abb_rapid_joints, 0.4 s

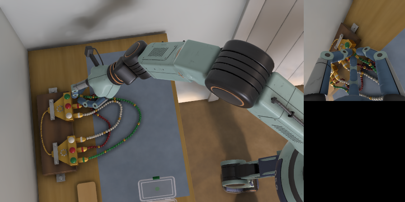R joints 36 42 95 99 33 53, 582 -299 44, 72 7 -69, -69 -6 -72, 11, tips 0 -14 145, 13 6 145, -12 4 145. Torso joints 227. Base. Camera 429 124 1299, -4 -29 -96, -99 10 1
MoveAbsJ [35.9,42.2,95.3,98.9,33.4,53.0], vmax, fine, tool0;
g_MoveTo 11.3;
Set_thumb [0.0,-14.0,144.8];
Set_index [12.9,5.8,145.0];
Set_middle [-12.2,4.1,144.6];
Set_torso [226.9];
Set_base [0.0,0.0,0.0];

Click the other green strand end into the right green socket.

MoveAbsJ [37.7,44.7,102.3,122.0,45.2,30.0], vmax, fine, tool0;
g_MoveTo 25.8;
Set_thumb [0.0,-19.0,146.0];
Set_index [17.3,10.4,147.0];
Set_middle [-19.6,13.2,148.1];
Set_base [-0.1,0.0,0.0];
